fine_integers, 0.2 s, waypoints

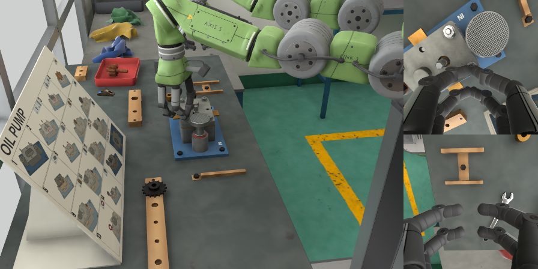R 444 -433 110, 0 0 -100, 100 1 0, 18, tips 18 -17 131, 18 17 130, -18 17 130, -18 -17 130. L 537 -74 86, -5 3 -100, 53 85 0, 0, tips 18 6 144, 18 -7 145, -18 -5 145, -18 5 145. Base. Camera 584 834 606, -10 -84 -54, -99 12 -2
44439,-43285,10980,-22090,-22332,-17,1800,1816,-1699,13087,1842,1702,13035,-1842,1707,13050,-1842,-1696,13047,53665,-7369,8589,-8548,-29642,-226,0,1849,644,14439,1842,-713,14478,-1842,-457,14462,-1842,480,14454,0,0,0

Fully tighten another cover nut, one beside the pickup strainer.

44480,-43270,11010,-22142,-22364,116,1809,1817,-1728,13077,1842,1650,13037,-1842,1657,13068,-1842,-1647,13050,52995,-7890,8389,-15602,-27257,-41,0,1850,-1597,13011,1842,2675,12149,-1842,2909,12042,-1842,-2880,12091,8,9,0
